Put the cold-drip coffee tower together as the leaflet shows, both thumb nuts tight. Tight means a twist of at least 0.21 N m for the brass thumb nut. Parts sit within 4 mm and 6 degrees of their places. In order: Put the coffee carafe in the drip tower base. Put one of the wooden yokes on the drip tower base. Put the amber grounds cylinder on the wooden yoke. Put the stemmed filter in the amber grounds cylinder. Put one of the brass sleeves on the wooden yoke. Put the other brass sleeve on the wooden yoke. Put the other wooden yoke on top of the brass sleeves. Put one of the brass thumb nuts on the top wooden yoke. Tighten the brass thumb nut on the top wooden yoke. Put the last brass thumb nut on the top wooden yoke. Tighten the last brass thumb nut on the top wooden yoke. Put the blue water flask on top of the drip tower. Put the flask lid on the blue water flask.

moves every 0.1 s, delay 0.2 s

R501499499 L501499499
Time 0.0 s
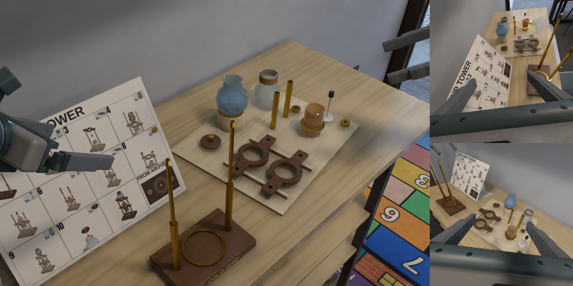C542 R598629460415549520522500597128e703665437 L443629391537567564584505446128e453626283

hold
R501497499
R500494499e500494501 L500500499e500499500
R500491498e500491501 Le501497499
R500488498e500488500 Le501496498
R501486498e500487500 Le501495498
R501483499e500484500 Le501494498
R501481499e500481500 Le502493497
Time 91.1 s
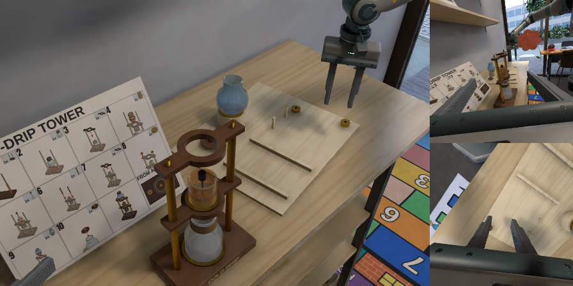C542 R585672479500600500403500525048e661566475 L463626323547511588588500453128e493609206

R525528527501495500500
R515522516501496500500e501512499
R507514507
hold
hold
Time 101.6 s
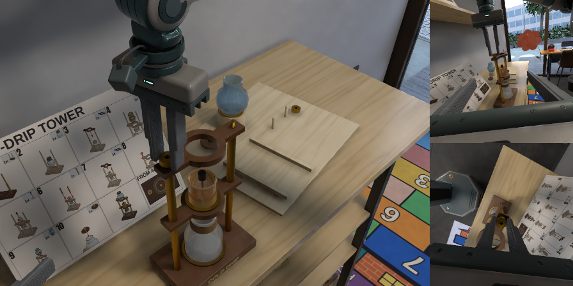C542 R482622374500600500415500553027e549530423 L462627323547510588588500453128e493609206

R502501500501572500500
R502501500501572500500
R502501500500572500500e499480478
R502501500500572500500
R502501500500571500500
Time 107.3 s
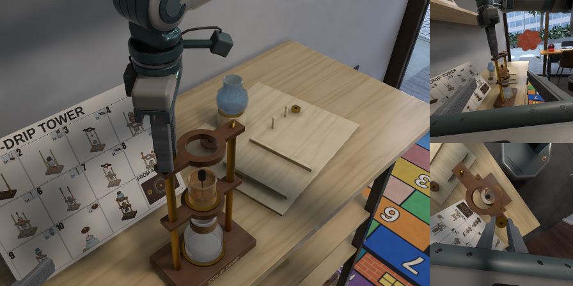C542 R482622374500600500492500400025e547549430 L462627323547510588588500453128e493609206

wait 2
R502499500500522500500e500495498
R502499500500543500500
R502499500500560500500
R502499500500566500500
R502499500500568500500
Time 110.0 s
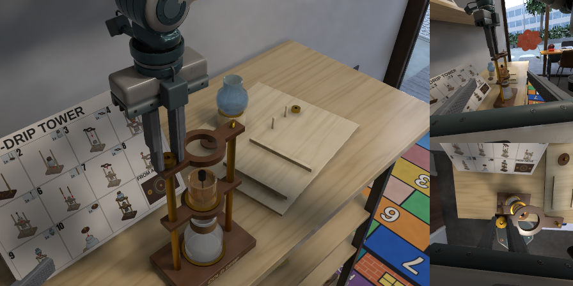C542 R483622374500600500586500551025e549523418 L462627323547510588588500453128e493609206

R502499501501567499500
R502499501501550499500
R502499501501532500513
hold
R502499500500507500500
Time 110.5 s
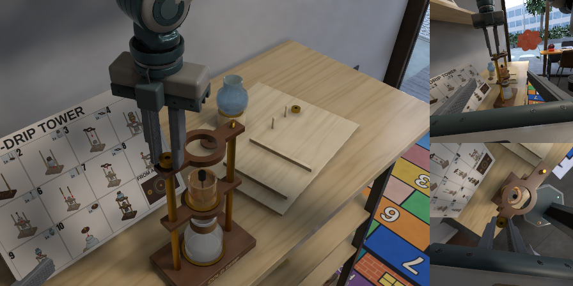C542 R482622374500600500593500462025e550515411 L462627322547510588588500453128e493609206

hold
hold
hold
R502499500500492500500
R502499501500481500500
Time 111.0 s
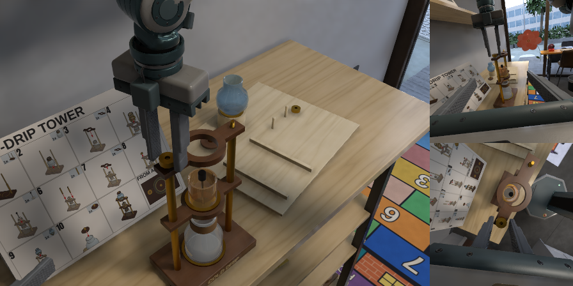C542 R483622374500600500586500449038e550514409 L462627323547510588588500453128e493609206

R502499501500464500500
R501499501500448500500
R501499500500437500500e496520516
R501499500500432500500
R502499500500430500500
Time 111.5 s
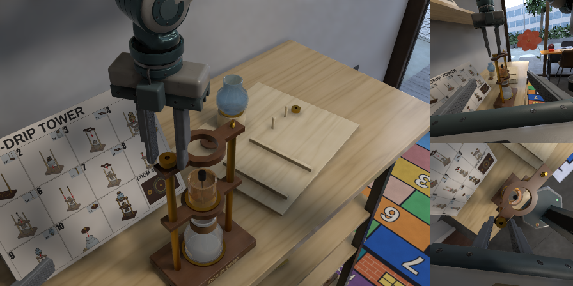C542 R483622374500600500598500481038e549517412 L462627323547510588588500453128e493609206

R502499500500430500500
R502499501499430500500
R501499501499430500500
R501499501499430501500
R502499500500430501500e497520509
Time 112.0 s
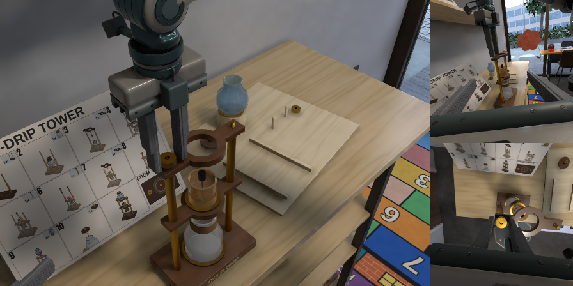C542 R483622374501600500571499570038e549525420 L462627323547510588588500453128e493608206

R502499500500429500500
R502499499500429500500
R502499500500429500500
R502500501500430500500e498517506
R502499501499430500500
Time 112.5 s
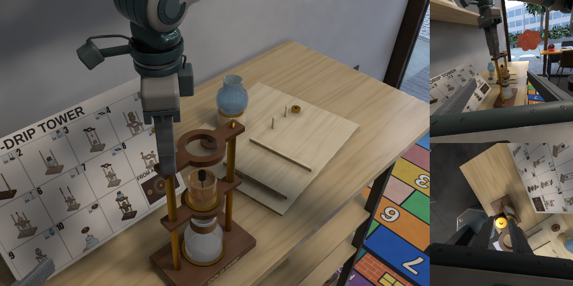C542 R482622374500600500479500598038e548533424 L462627323547510588588500453128e493609206

R502499500499430500500
R502499500500430500500
R501500500500429500500
R501499500500429500500e497513501
R501499500500429500500
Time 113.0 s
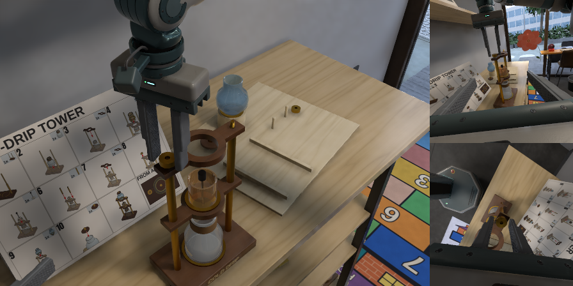C542 R483622374500600500411500545038e548540428 L462627323547510588588500453128e493609206

R502499500500430500500
R502499500500430500500
R502500500500430500500
R502499500500429500500
R502499501500429500500
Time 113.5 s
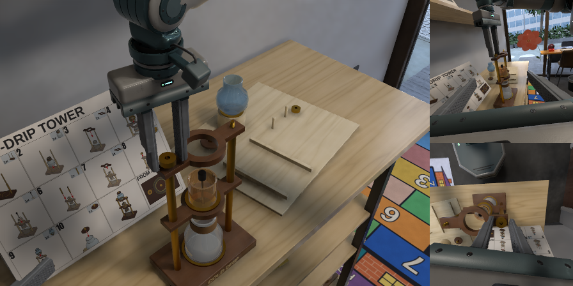C542 R482622374500600500414500449038e548545429 L462627323547510588588500453128e493608206

R502499500500432500500e498508499
R502499501500442500500
R502499500500455500500
R502499500500471500500
R501499500500483500500
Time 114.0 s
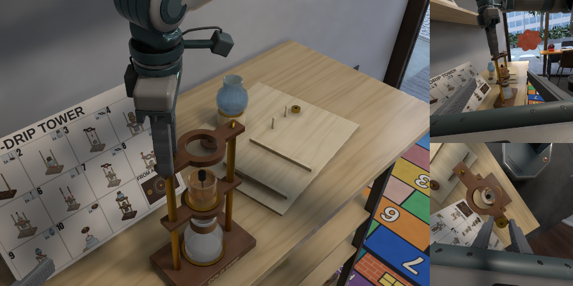C542 R483622374500600500502500400038e547549430 L462627323547510588588500453128e493609206

hold
hold
hold
R502499500500500500462
hold
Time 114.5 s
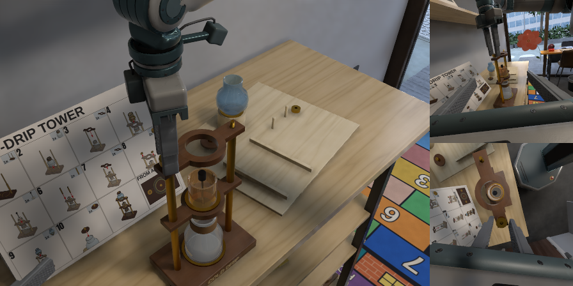C542 R482622374500600500528500404038e547550430 L462627323547510588588500453128e493609206

hold
hold
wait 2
R502499501500521500500
R502499501500543500500
R502499501500560500500
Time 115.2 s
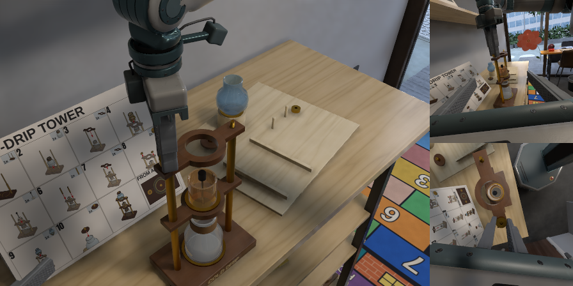C542 R482622374500600500529500404025e547550430 L462627323547510588588500453128e493609206

R502499501500566500500
R502499500500568500500e499491496
R502499500501569500500
R502499500501569500500
R502499500501569500500
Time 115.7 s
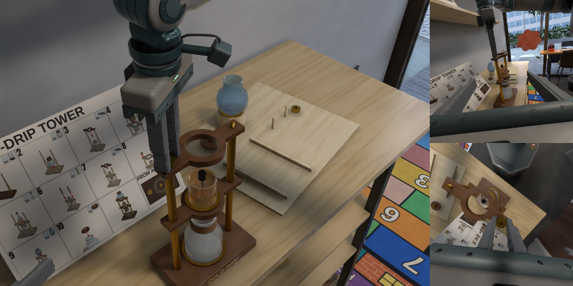C542 R482622374500600500456500410025e548548430 L462627323547510588588500453128e493609206

R502499500500569500500
R502499500500570500500e499488494
R502499500500570500500
R502499500500569500500
R502499500500569500500
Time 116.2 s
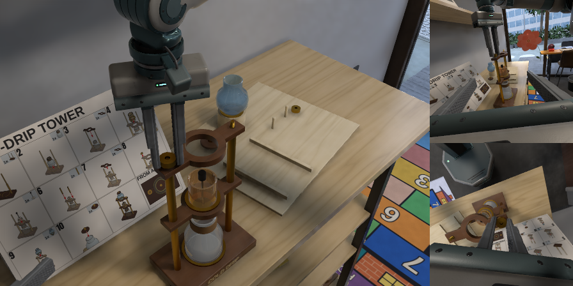C542 R482622374500600500401500486025e548543428 L462627323547510588588500453128e493608206

R502499500500569500500
R502499500500569500500e499485491
R502499500500569500500
R502499500500570500500
R502499500500570500500
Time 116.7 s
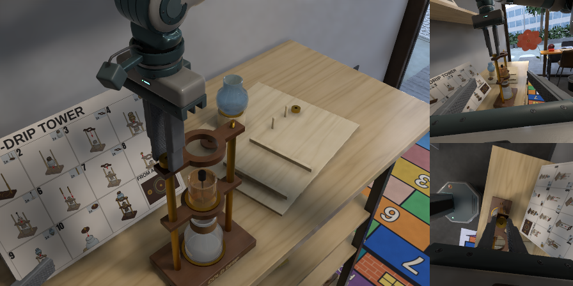C542 R483622374500600500433500575025e548537427 L462627323547510588588500453128e493608206

R502499500500569500500
R502499500500569500500
R502499500500569499500e499483485
R502499501500569499500
R502499501500569500500
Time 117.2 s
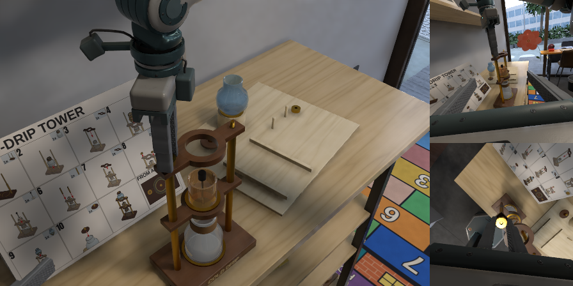C542 R483622374500600500525500597025e549530423 L462627323547510588588500453128e493608206

R502499501501570500500
R502499501501570499500
R502499501501569499500
R502499501501569499500
R502499501501566499500
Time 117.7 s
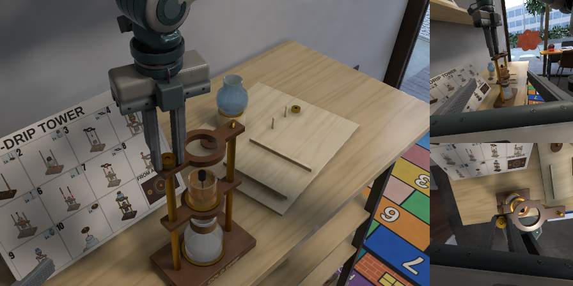C542 R483622374500600499591501542025e549522418 L462627322547510588588500453128e493609206

R502499501501551500500
R502499501501532500513
R502499501500516500500
hold
hold
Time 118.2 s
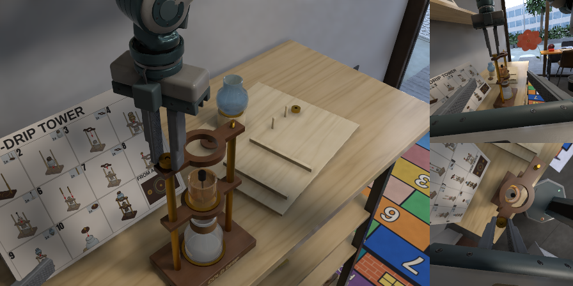C542 R482622374500600500591500458025e550515411 L462627322547510588588500453128e493609206

hold
hold
R501499499500492500500
R501499499500482500500
R502499500500464500500
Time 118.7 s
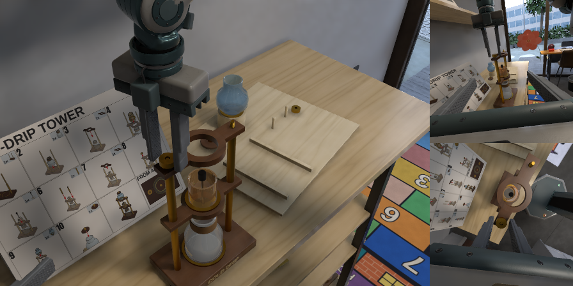C542 R483622374500600500587500450038e550515410 L462627323547510588588500453128e493609206

R502499500500448500500
R502499501500437500500
R502499501500432500500
R502499500500430501500
R501499500500430501500
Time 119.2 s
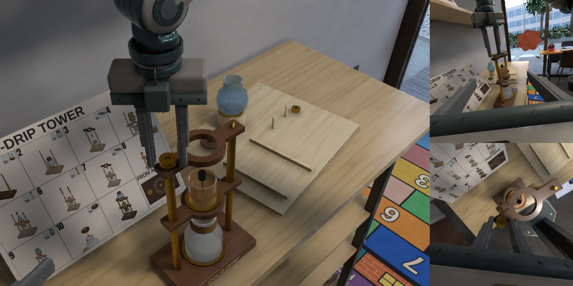C542 R483622374500600500600500509038e549520415 L462627323547510588588500453128e493609206

R501499500500430501500e497521513
R502499500500430500500
R502499500500430500500
R502499501500430500500
R502499501500429500500
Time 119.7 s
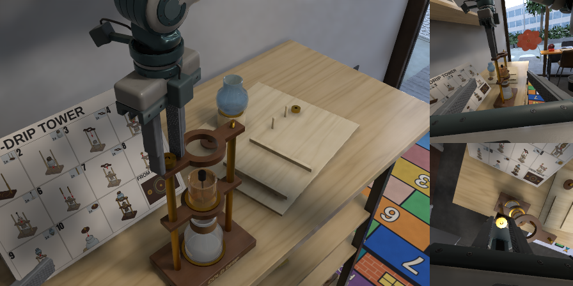C542 R483622374500600500547500588038e549528421 L462627323547510588588500453128e493608206

R502499500500429500500e497518506
R501499500499429500500
R501499500499430500500
R502500500500430500500
R502499500500430500500
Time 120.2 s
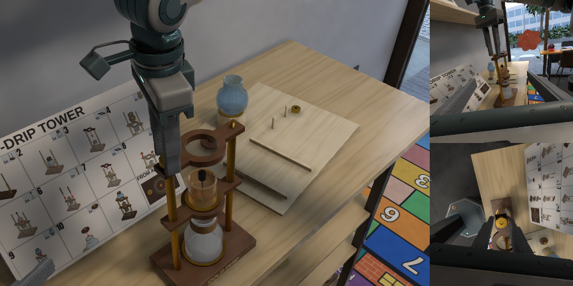C542 R482622374500600500451500587038e548535425 L462627323547510588588500453128e493609206

R502500500500429500500e497514502
R501499500500429500500
R502499500500430500500
R502499500500430500500
R502499501500430500500
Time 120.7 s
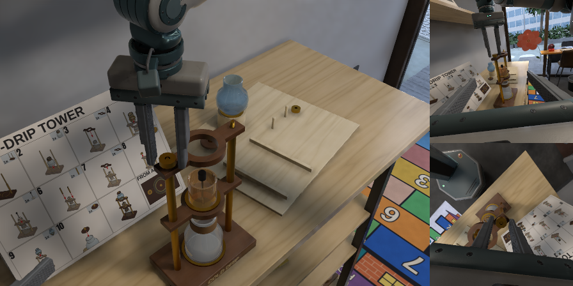C542 R482622374500600500400500507038e548541428 L462627323547510588588500453128e493608206

R502499501500429500500
R502499500500429500500
R502499500500429500500
R501500500500430500500e498508499
R501499500500432500500
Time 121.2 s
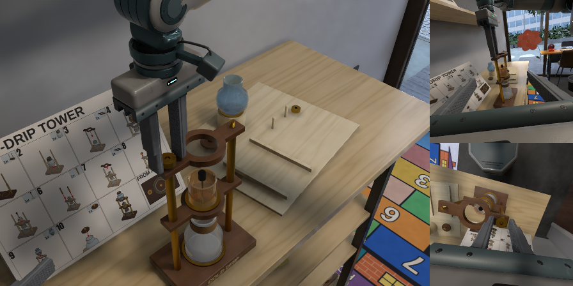C542 R483622374500600500440500420038e548547429 L462627323547510588588500453128e493608206

R501499501500442500500
R502499500500455500500
R502499500500471500500
R502499500500483500500
hold
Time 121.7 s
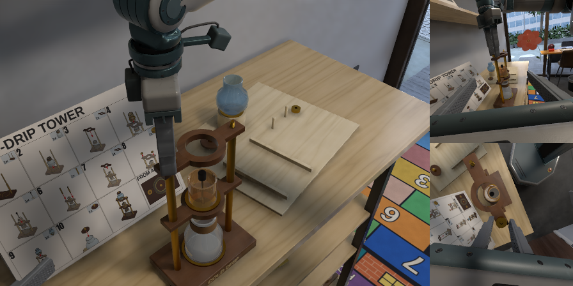C542 R482622374500600500519500402038e547550430 L462627323547510588588500453128e493609206

hold
hold
R502499500500499500462
hold
hold
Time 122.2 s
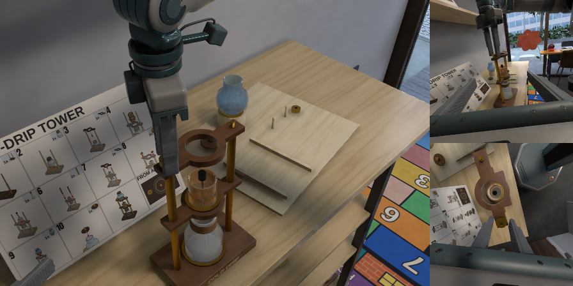C542 R482622374500600500529500404038e547550430 L462627323547510588588500453128e493609206

hold
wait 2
R502499500500522500500
R502499500500544500500
R502499500500560500500
R502499500500566500500
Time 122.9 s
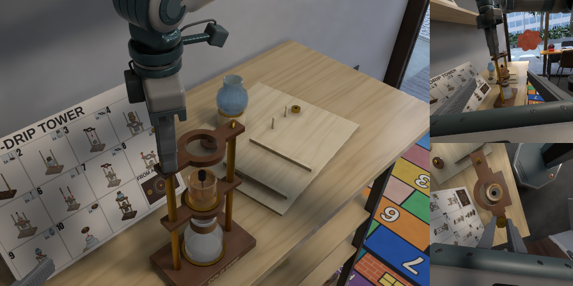C542 R482622374500600500518500402025e547550430 L462627323547510588588500453128e493609206

R502499500500568500500
R502499500500569500500e500488496
R502499500500570500500
R502499500501570500500
R502499500501569500500
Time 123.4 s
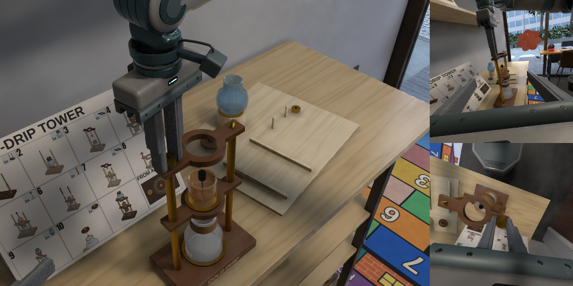C542 R482622374500600500432500427025e547547429 L462627323547510588588500453128e493608206

R502499500501569500500
R502499500500569500500
R502499500500569500500
R502499500500569500500
R502499500500569500500e499487492
